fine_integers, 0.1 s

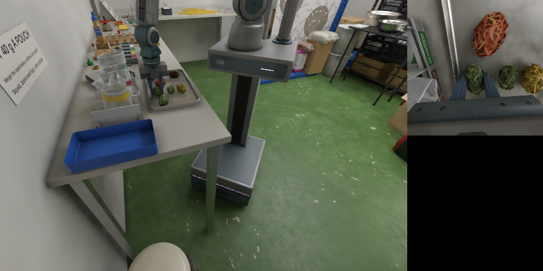R 337 -297 840, 0 0 -100, -68 73 0, 31. Base. Camera 938 191 1236, -69 -30 -66, -40 92 0
33724,-29733,83998,11546,-29197,62,3137,0,0,0

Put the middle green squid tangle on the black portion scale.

33713,-29747,83989,11544,-29192,73,2879,-1,0,-4
